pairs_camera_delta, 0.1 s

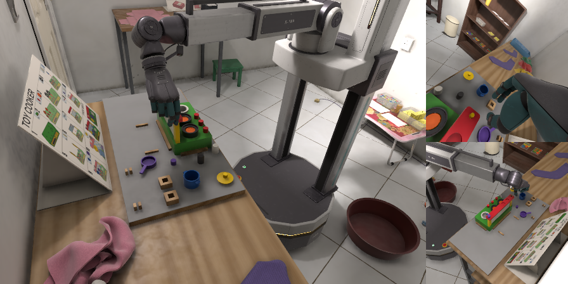R -120 -69 816, -4 79 61, 44 57 -70, 30, tips 15 25 122, 24 70 123, 6 70 123, -8 31 78, -18 32 70. Base. Camera 1473, 4 -79 -61

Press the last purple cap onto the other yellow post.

position x=+2 y=+27 z=+8 rotation rx=+0.3 ry=-15.9 rz=-12.2 thumb thumb_x=+1 thumb_y=+0 thumb_z=+0 ring ring_x=+0 ring_y=+0 ring_z=-1 little little_x=+0 little_y=+0 little_z=+0 | base forward=+0 left=+0 turn_left=+0.0
